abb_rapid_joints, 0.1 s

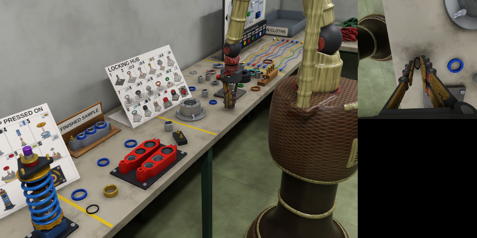R joints -9 19 39 112 3 11 81, 431 70 29, 0 1 -100, 97 25 0, 16. Torso joints 258. Base. Camera -621 1229 799, 69 -54 -48, -64 -77 -5
MoveAbsJ [-9.3,18.7,38.7,111.6,3.5,10.9,81.4], vmax, fine, tool0;
g_MoveTo 15.6;
Set_torso [257.6];
Set_base [0.0,0.0,0.0];

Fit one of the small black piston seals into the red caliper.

MoveAbsJ [-9.4,15.9,37.2,113.2,2.8,13.6,82.1], vmax, fine, tool0;
g_MoveTo 11.9;
